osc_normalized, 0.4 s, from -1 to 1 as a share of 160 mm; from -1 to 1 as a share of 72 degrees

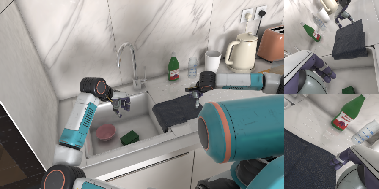R 612 -166 950, 0 1 -100, 97 -23 -1, 75, tips 15 2 122, 24 92 122, 6 92 123, -9 32 79, -18 32 70. L 545 228 1069, 0 0 -100, -58 81 0, 33, tips 15 -24 122, 21 -71 123, 5 -71 122, -13 -72 119, -27 -74 108. Camera -125 307 1653, 77 -20 -60, -31 -95 -9

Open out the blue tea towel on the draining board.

[0.005, -0.068, -0.130, -0.001, 0.006, 0.038, -0.61, 0.000, 0.000, 0.000, 0.000, 0.000, 0.000, 0.000, 0.000, 0.000, 0.000, 0.000, 0.000, 0.000, 0.000, 0.000, 0.000, 0.000, 0.000, 0.000, 0.000, 0.000, 0.30, 0.000, 0.000, 0.000, 0.000, 0.000, 0.000, 0.000, 0.000, 0.000, 0.000, 0.000, 0.000, 0.000, 0.000, 0.000]
